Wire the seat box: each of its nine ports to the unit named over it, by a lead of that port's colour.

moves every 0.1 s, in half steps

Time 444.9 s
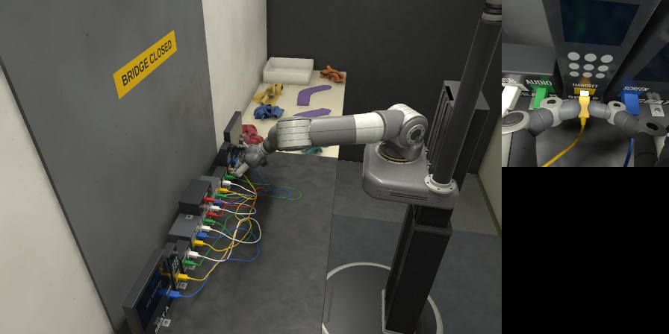C535 R471750599428567520523496597008t500482659i530626655m500513661r470626655e525650503

R497496500
R499494499
R499494499
R499494499
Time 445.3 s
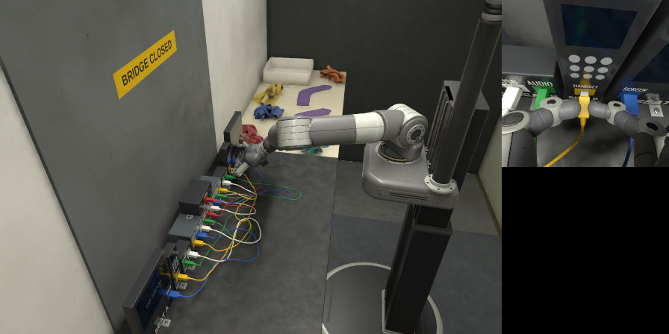C535 R471749599428567520523496597008t500482659i530626655m500513661r470626655e525649503

hold
hold
R500498500
hold
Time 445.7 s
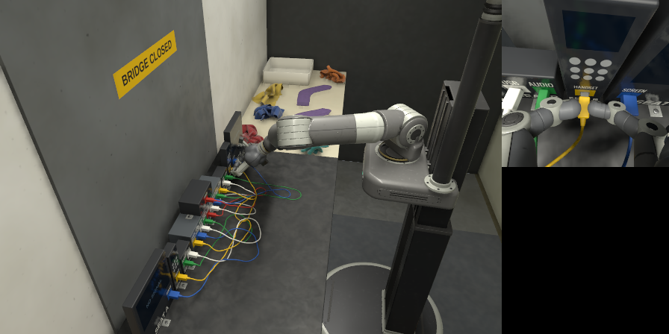C535 R471748599428567520523496597008t500482659i530626655m500513661r470626655e525648503

hold
R500500500
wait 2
Rt500508495i500499502m500487492
Rt500503499i500501500m500495498
